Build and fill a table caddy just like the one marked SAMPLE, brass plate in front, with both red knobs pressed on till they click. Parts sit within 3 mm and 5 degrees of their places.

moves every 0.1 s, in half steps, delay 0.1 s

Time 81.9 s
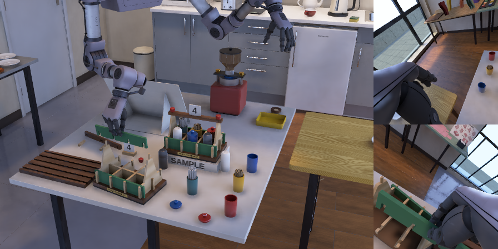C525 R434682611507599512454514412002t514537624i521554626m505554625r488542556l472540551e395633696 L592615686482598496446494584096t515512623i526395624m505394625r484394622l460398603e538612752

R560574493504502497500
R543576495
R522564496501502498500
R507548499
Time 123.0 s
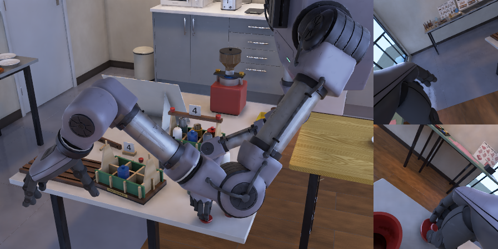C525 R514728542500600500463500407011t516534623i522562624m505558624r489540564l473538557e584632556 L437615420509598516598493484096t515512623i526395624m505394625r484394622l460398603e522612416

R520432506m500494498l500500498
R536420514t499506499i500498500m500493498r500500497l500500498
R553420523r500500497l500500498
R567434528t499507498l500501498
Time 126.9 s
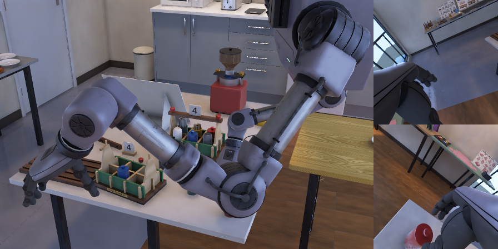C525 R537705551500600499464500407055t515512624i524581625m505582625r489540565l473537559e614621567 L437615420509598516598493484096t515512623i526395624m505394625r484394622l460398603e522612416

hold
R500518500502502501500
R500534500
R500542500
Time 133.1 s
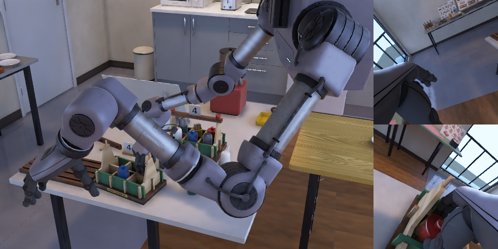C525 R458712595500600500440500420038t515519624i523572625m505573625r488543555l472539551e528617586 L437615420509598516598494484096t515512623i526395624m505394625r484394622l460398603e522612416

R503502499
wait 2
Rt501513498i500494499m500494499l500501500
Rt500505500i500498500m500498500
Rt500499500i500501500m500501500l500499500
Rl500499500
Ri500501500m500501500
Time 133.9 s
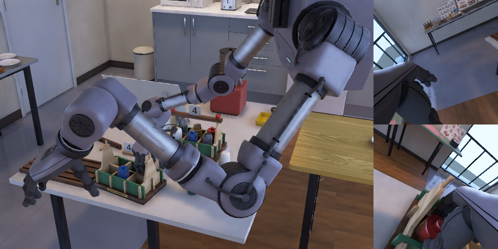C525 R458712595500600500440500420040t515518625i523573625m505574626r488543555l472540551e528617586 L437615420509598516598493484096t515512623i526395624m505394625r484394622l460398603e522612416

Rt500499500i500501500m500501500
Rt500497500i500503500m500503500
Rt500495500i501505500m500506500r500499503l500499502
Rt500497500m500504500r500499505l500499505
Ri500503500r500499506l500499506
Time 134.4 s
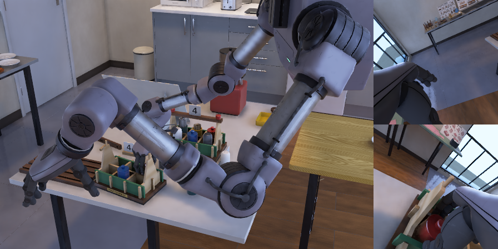C525 R458713595500600500440500420047t515515624i523577625m505578626r488543556l473539551e528617586 L437615420509598516598493484096t515512623i526395624m505394625r484394622l460398603e522612416

R500496500r500499505l500499505
R499476502t500498500i500503500m500502500r500499505l500500504
R502452501r500499504
R504424500500498500500r500499503
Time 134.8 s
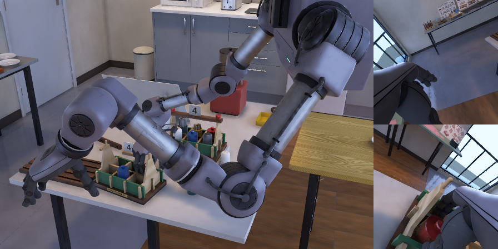C525 R458711595500600500440500420052t514513624i523580625m505580626r489541563l473538558e531618587 L437615420509598516598494484096t515512623i526395624m505394625r484394622l460398603e522612416

R507406499500496500500
R513394500500494500500
R523396499498494499500
R535400498498494499500
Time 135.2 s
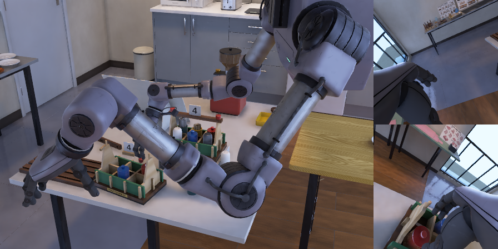C525 R460691595500600501442501418055t514512624i524582625m505582626r489540566l473538559e546622593 L437615420509598516598493484096t515512623i526395624m505394625r484394622l460398603e522612416

R549402496498494499500
R570418496498494499500
R586436495498492499500
R598462494498492499500
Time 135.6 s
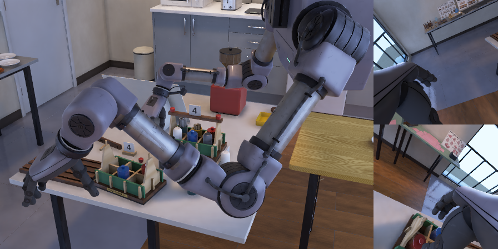C525 R470671594500600501446501416055t514512624i524582625m505582626r489540566l473538559e561619606 L437615420509598516598493484096t515512623i526395624m505394625r484394622l460398603e522612416

R603482492498492499500
R608504491498492499500
R607520492496494498500
R605534493496494498500
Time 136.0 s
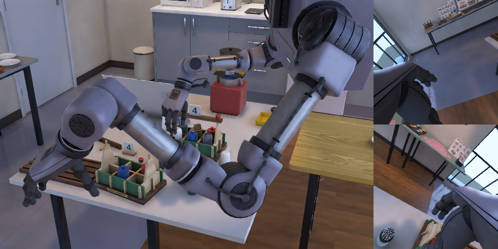C525 R492666592499600502451501413055t514512624i524582625m505582626r489540566l473538559e581604622 L437615420509598516598493484096t515512623i526395624m505394625r484394622l460398603e522612416

R600542493498492499500
R601550491500492500500
R594552492500494500500
R591558493498494499500
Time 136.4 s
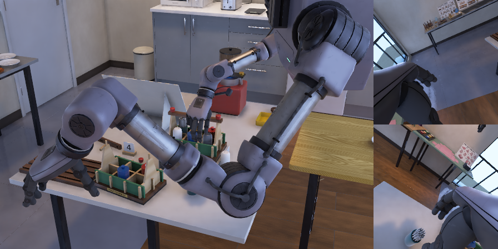C525 R514675591500600501455501411055t514512624i524582625m505582626r489540566l473538559e593590629 L437615420509598516598493484096t515512623i526395624m505394625r484394622l460398603e522612416

R589564494500494500500
R586568495500494500500
R583570496500494500500
R574572496500494500500
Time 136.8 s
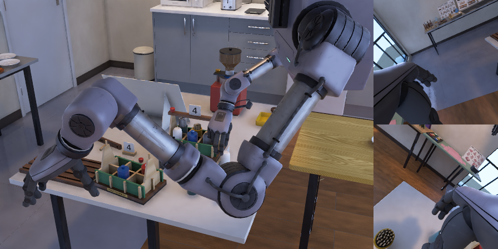C525 R533689589499600500459500409055t514512624i524582625m505582626r489540566l473538559e605592623 L437615420509598516598493484096t515512623i526395624m505394625r484394622l460398603e522612416

R566572494501494498500
R543562495
R521546499
R506524501
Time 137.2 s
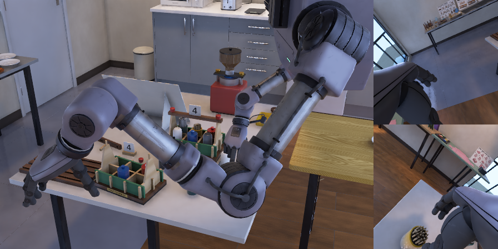C525 R547703588500600500463500407055t514512624i524582625m505582626r489540566l473538559e612600611 L437615420509598516598493484096t515512623i526395624m505394625r484394622l460398603e522612416

R502508501
hold
hold
R500514500498498499500
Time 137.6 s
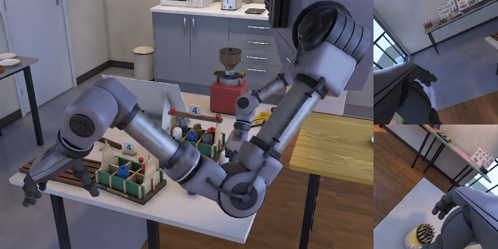C525 R548707588500600501463501407055t514512624i524582625m505582626r489540566l473538559e612602609 L437615420509598516598493484096t515512623i526395624m505394625r484394622l460398603e522612416

R499530502
R497538501
R500538500
R500534500
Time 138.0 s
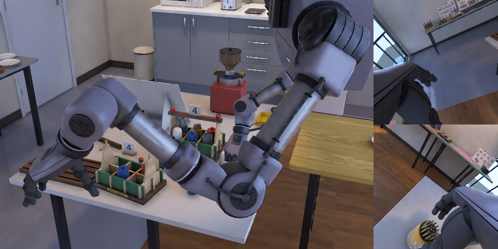C525 R548712589500600500464500407055t514512624i524582625m505582626r489540566l473538559e610607606 L437615420509598516598493484096t515512623i526395624m505394625r484394622l460398603e522612416

R500530500
R500516500
hold
hold
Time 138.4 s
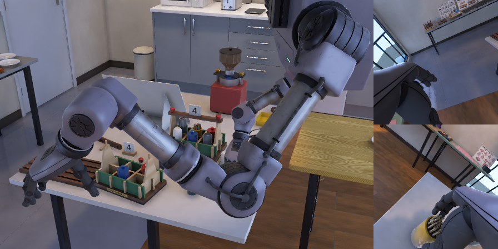C525 R548718589500600500463500407055t514512624i524582625m505582626r489540566l473538559e608611602 L437615420509598516598493484096t515512623i526395624m505394625r484394622l460398603e522612416

R500500500t501504500i500497500m500496500
Rt501506500i500495500m500495500
Rm500495500
Rt500504500i500495500m500495500
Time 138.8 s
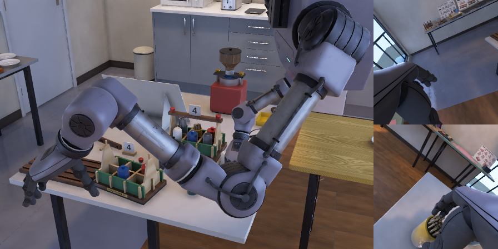C525 R548718589500600500463500407050t515515624i523579625m505579626r489540566l473538559e608611602 L437615420509598516598493484096t515512623i526395624m505394625r484394622l460398603e522612416

Rt500504500i500495500m500495500
Ri500495500m500495500
Rt500504500i500495500m500494500
Rt500501500i500499500m500499500
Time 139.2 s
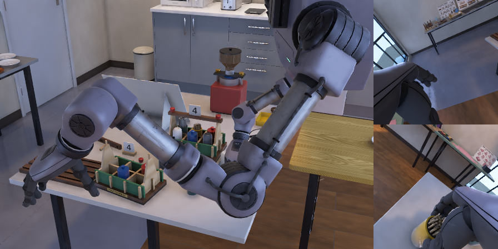C525 R548718589500600500463500407040t515518625i523573625m505573626r489540566l473538559e608611602 L437615420509598516598493484096t515512623i526395624m505394625r484394622l460398603e522612416

Rt500508499i500497500m500497499r500500499l500500499
Rt501515497i500495499m500494498r500500497l500500497
Rt501518496i499492498m500492497
Rr500500497
R497488501500502500500t501518496i499490498m500489497r500500497l500500498
R495462502500504500500l500500498
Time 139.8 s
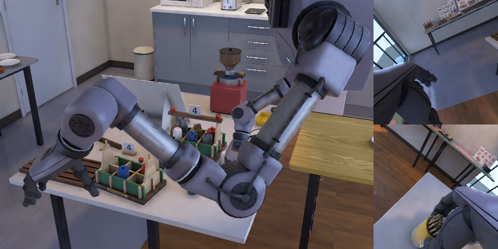C525 R548718589500600500463500407037t515520624i523573625m505572625r489540563l473538557e608611602 L437615420509598516598493484096t515512623i526395624m505394625r484394622l460398603e522612416

R482438504500510500500r500500497l500500498
R462424508500516500500m500490497r500501497l500501498
R439422509500522500500
R420428511500524500500t502518496r500501498l500501498
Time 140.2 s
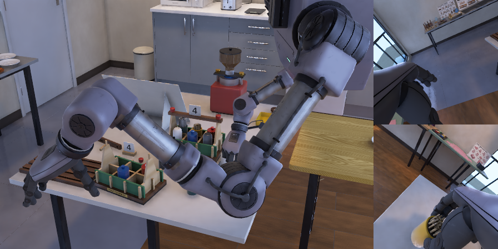C525 R544706589501600500457500410037t515520624i523572625m505572626r489540559l473538554e611603609 L437615420509598516598493484096t515512623i526395624m505394625r484394622l460398603e522612416

R410438512499526502500
R406448512499526502500r500501498l500501498
R401456514500528500500
R399462513500528500500
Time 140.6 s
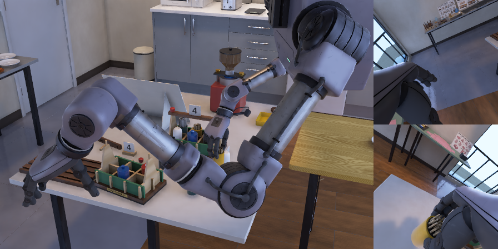C525 R525692592500600500440500420037t515520624i523572625m505572626r488541557l472539552e605599617 L437615420509598516598493484096t515512623i526395624m505394625r484394622l460398603e522612416

R396466514500528500500
R395470516500530500500
R391474516502530501500
R393480515502530501500
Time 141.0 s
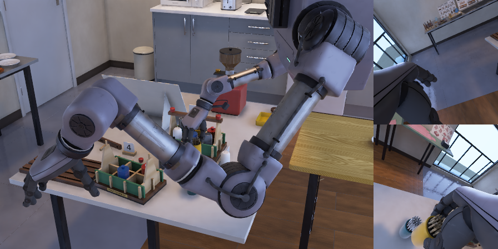C525 R502685595501600499424500434037t515520624i523572625m505572626r488542556l472540551e594607615 L437615420509598516598493484096t515512623i526395624m505394625r484394622l460398603e522612416

R393484515499530502500
R392490514501528503500
R392496514502528501500
R389502515502528501500
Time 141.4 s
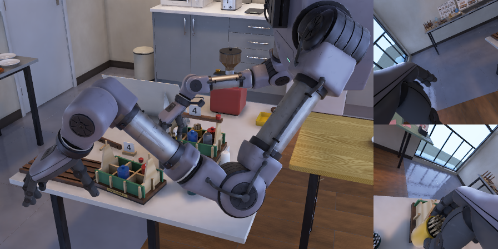C525 R479681599500600499412500452037t515520624i523572625m505572626r488542556l472540551e579619606 L437615420509598516598494484096t515512623i526395624m505394625r484394622l460398603e522612416

R392510517502528501500
R392522517502528501500
R403538513502524501500
R418556510502522501500
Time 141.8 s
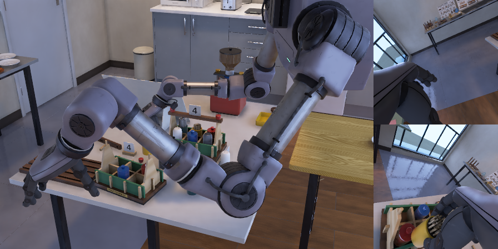C525 R456683602500600498404500472037t515520624i523572625m505572626r488542556l472540551e556625593 L437615420509598516598494484096t515512623i526395624m505394625r484394622l460398603e522612416

R445562506503518499500
R472558501503512499500
R493540501
R502522501
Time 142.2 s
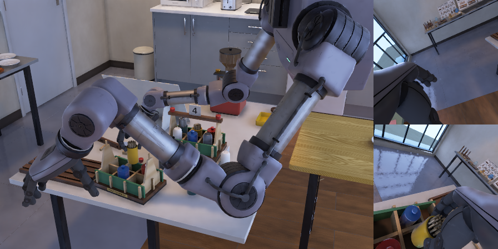C525 R443695604501600498401501485037t515520624i523572625m505572626r488542556l472540551e539623585 L437615420509598516598494484096t515512623i526395624m505394625r484394622l460398603e522612416

hold
hold
hold
R500510500501500503500
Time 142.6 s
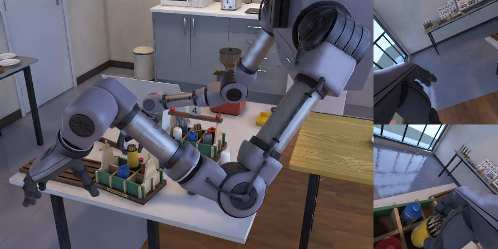C525 R443697604501600499401500485037t515520624i523572625m505572626r488542556l472540551e538623584 L437615420509598516598493484096t515512623i526395624m505394625r484394622l460398603e522612416

R500520500503502504500
R501530498
R500532500
R499536502
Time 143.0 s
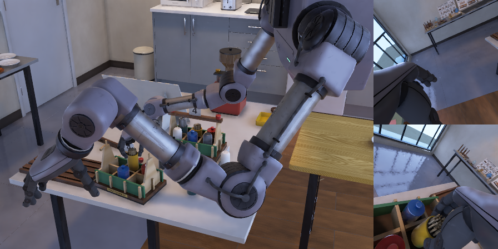C525 R443702604499600500401499486037t515520624i523572625m505572626r488542556l472540551e537623582 L437615420509598516598493484096t515512623i526395624m505394625r484394622l460398603e522612416

R500542500
R501542498
R500534500
R499520502
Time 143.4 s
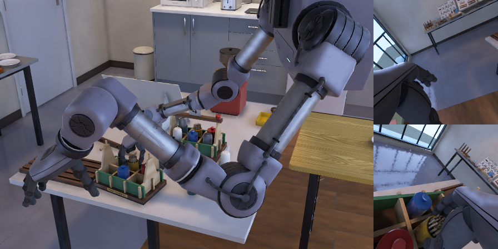C525 R443711603499600500401499486037t515520624i523572625m505572626r488542556l472540551e530621581 L437615420509598516598493484096t515512623i526395624m505394625r484394622l460398603e522612416

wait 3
Rt501509498i500495499m500495498
Rt500499500i500499500m500499500
Ri500501500m500501500
Ri500501500
